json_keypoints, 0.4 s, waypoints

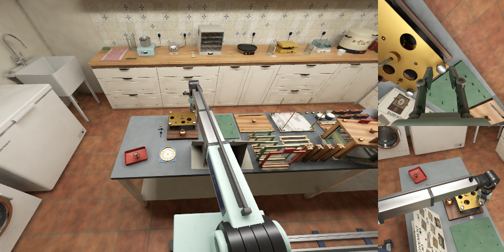R 929 92 122, 0 0 -100, 77 -64 0, 37. Base. Head -2 48. Camera 34 167 900, 67 -3 -74, -4 -100 0
{"arm": {"points": [929.1, 92.8, 242.3, 907.1, 110.7, 122.3, 950.9, 74.2, 122.4]}, "base": [0.0, 0.0, 0.000], "head": [-0.043, 0.831]}

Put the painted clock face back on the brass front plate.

{"arm": {"points": [873.0, 134.8, 292.9, 852.9, 139.8, 172.9, 893.5, 129.2, 173.0]}}
